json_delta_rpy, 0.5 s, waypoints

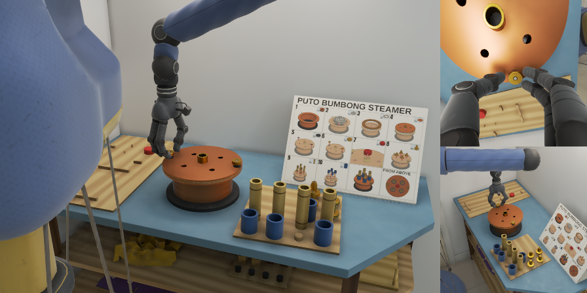R 609 -174 140, 0 -1 -100, -85 53 -1, 33, tips 0 -28 177, 15 27 178, -15 27 178. Base. Camera -616 -450 696, 91 9 -40, 10 -100 0

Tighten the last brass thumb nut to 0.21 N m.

{"arm": {"position": {"x": 0.7, "y": 3.6, "z": -4.2}, "rotation": {"roll": 0.6, "pitch": 0.3, "yaw": 53.7}, "thumb": {"thumb_x": 0.0, "thumb_y": 0.7, "thumb_z": -0.7}, "index": {"index_x": 0.0, "index_y": 0.3, "index_z": 0.2}, "middle": {"middle_x": 0.0, "middle_y": 0.0, "middle_z": 0.1}}}
